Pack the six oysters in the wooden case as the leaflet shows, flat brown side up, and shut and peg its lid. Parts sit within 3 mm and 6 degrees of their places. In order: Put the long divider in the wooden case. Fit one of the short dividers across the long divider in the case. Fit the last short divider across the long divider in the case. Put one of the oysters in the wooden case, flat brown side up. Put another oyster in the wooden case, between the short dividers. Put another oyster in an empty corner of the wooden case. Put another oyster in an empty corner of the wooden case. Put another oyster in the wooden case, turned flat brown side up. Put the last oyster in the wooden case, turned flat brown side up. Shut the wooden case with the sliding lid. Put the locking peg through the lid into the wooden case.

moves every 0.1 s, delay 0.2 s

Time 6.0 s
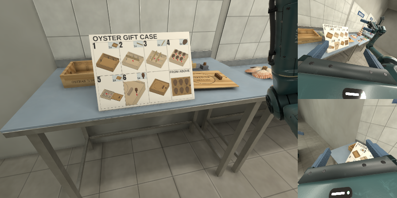C533 R496487333414507550545467583110e584546318 L423503285565508576576487436110e376573247 E487533

hold
R500499500 L500499500
R500495500e500495500 L500495500e500495500
R500490500e500490500 L500490500e500490500
R500485499e500485500 L500485500e501486500
R500482500e500481500 L500482500e501482500
R500478500e500478500 L500478500e500478500
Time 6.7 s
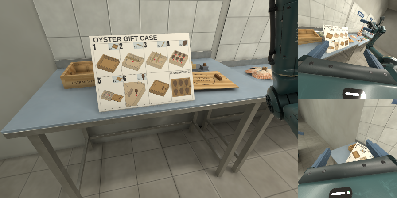C533 R496487333414507550545467583110e584544318 L423503285565508576576487436110e375572247 E487533

R500474500e499474500 L500474500e498473500
R500472500e498473501 L500473500e497472499
R500475500e499476500 L500475500e498475499
R500479500e500479500 L500478500e500479500
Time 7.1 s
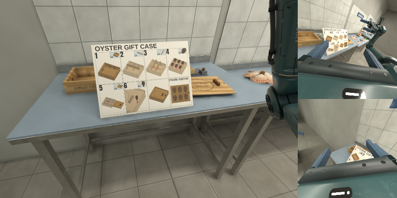C533 R496486333414507550545467583110e583543318 L423502285565508576576487436110e375570247 E487533

R500480500e500480500 L500479500e501480500
R500477500e500477500 L500477500e500477500
R500478500e500478500 L500479500e500479500
R500480500e501480500 L500480500e500480500
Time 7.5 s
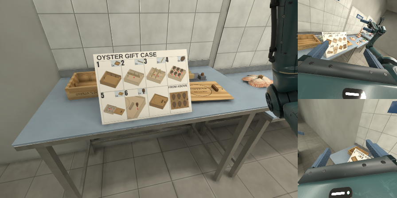C533 R496486333414507550545467583110e583543318 L423502285565508576576487436110e375570247 E487533

R500479500e500479500 L500479500e500479500
R500479500e500479500 L500479500e501479500
R500477500e500477500 L500477500e500477500
R500479500e500478500 L500479500e500479500
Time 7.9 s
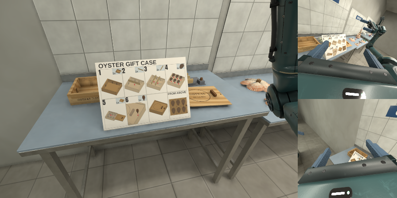C533 R496485333414507550545467583110e583543318 L423501285565508576576487436110e375570247 E487533

R500480500e500480500 L500480500e500480500
R500480500e500480500 L500480500e500480500
R500479500e500479500 L500479500e500479500
R500479500e500479500 L500479500e500480500
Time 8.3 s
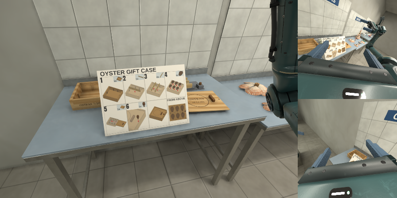C533 R496485333414507550545467583110e583543318 L423501285565508576576487436110e375570247 E487533

R500479500e500479500 L500479500e500479500
R500480500e500480500 L500480500e501480501
R500479500e500479500 L500479500e501480500
R500478500e500478500 L500478500e500478500
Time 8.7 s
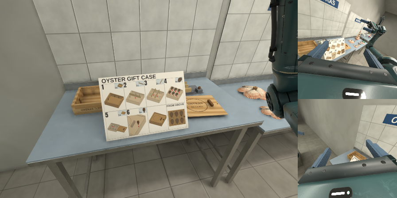C533 R496485333414507550545467583110e583543318 L423501285565508576576487436110e375570247 E487533

R500478500e500478500 L500478500e500479500
R500481500e501481499 L500482500e502482501
R500485500e502484499 L500486500e503486501
R500491500e502490499 L500490500e502491501
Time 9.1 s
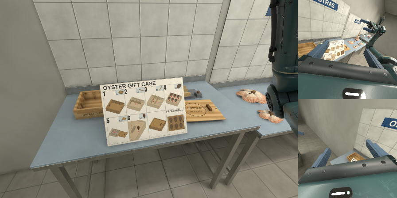C533 R496486333414507550545467583110e583543318 L423502285565508576576487436110e375571247 E487533

R500496500 L500494500
hold
hold
hold
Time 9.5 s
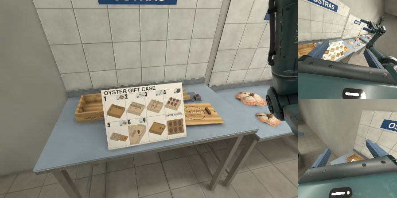C533 R496487333414507550545467583110e584546318 L423503285565508576576487436110e376573248 E487533

hold
R508510501498504495500 L501508504496497504500
R517523503496510490500 L501518508490493508500
R529539504494516484500 L502530512484488513500
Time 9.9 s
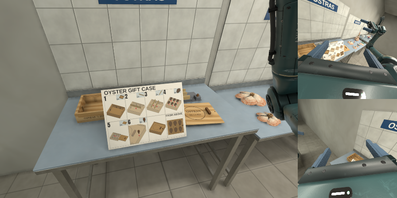C533 R497488333415509551546466582110e585545317 L423504285563510577577487438110e375572247 E487533

R537551504493520479500 L503538515480485517500
R541554504492522476500 L502541516478484518500
R542553503491522476460 L501541515478484518460e488460484
R541552503491521477460e519488487 L499540514479484517460e496465508
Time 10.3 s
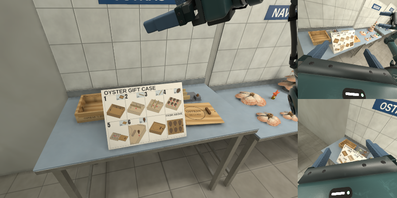C533 R511508335438536569557459572110e595542312 L424519291542544580590492458110e368561235 E487533

R540550503492521478460e522482482 L500538513479484517460e502471528
R538546502492520479460e522479482 L500536512480485516460
R535540500493518482466e516480484 L501531510482487515464
R532538500493516483500e511483487 L501529509483488514500e509478528
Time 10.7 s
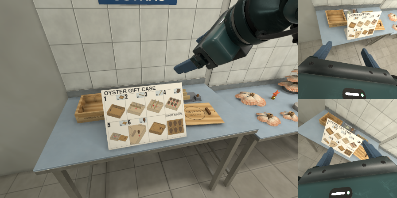C533 R528529336476559577562448559081e604536305 L424535297510573568598506480083e368549244 E487533

R531537500493516483500e506486491 L501528508484489514500e505467515
R532537499493516482500e502487495 L500528507484488514500e506461509
R531536499493516482500e499488498 L500528507483488513500e510461512
R527534501493516483500e494484501 L500528508483488513500e514463516
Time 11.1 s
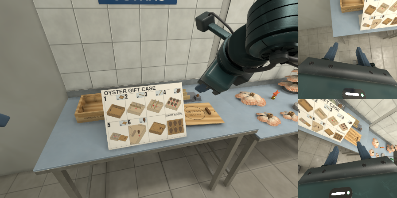C533 R541545336510568573560438549056e608530301 L424547300482586548597523494056e372536253 E487533

R524532504493517483500e488475503 L500528508483488513500e519465521
R516528509494512491500e493474498 L499532510485488512500e520471521
R502525517494502508500e510491487 L499539515490490507500e517481518
R487521526494493524500e523512482 L498547521499495499500e506494505
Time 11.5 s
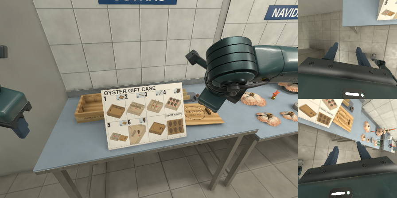C533 R551559338539569561557429543056e605521300 L424559304459589522591541504056e379522260 E487533

R476515533494489532500e523523484 L497554529511500489500e489514489
R472509533496489530500e517523490 L496557533519505481500e476537476
R474505528497491525500 L495560535522507478500
R481503521498493519500 L496555532522506480500
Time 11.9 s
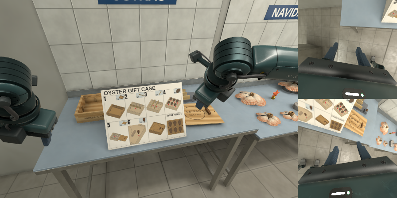C533 R543565350504582557572458555056e612527295 L423580315469590530595529510056e376527258 E487533

R489502512499495512500 L498542525518505484500
R495501506500497506500 L499529518513504488500
R498500503500499503500 L499519511508503493500
R499500501 L499510506505502496500
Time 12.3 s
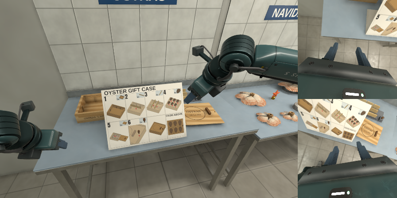C533 R538566356484582555575474561056e614531294 L422599327494584553600503507056e370541248 E487533

L500504503
hold
hold
hold
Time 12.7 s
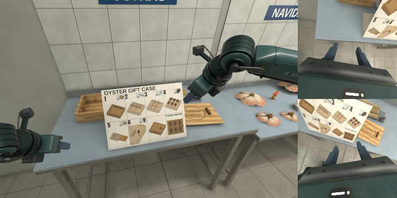C533 R538566356483582555575475561056e614531294 L422602329497582557600499506056e369543247 E487533

hold
B502500502
B508500507
B519501515
R499501502 B530502524
B540504532
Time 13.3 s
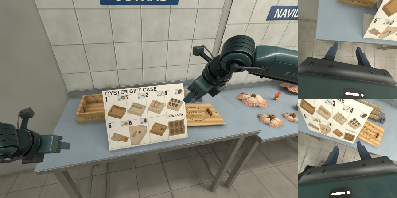C533 R538566357483582555575474561056e614531294 L422601329497582557600499506056e369543247 E487533

B549505540
B556505546
B561505551
B565506553
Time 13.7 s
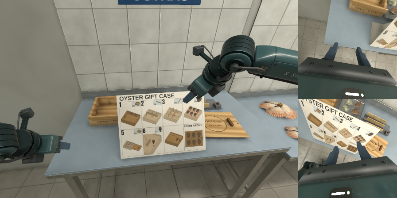C533 R538566357483582555575474561056e614531294 L422601329497582557600499506056e369543247 E487533

B568507555
B569508557
B569508557
B567507555
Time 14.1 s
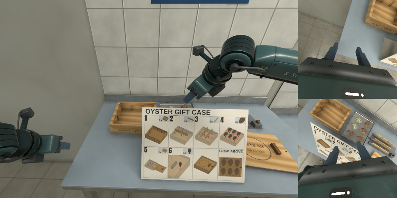C533 R538566356483582555575475561056e614531294 L422601328497582557600499506056e369543247 E487533

B561506550
B556505547
L500500499 B549504541
B540503533
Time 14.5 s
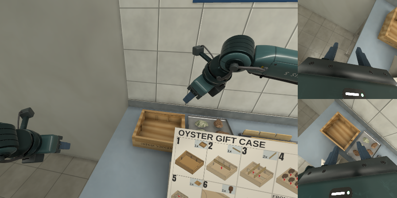C533 R538567356483582555575475561056e614531293 L422602328498582557600499506056e369543246 E487533

B530503525
B519502516
B509501508
hold
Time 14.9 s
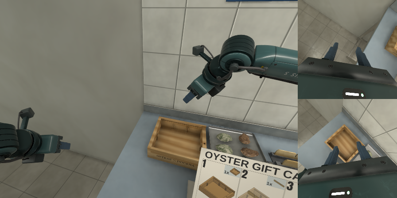C533 R538567356483582555575474561056e614531293 L422602328498582557600499506056e369543246 E487533

hold
hold
hold
hold
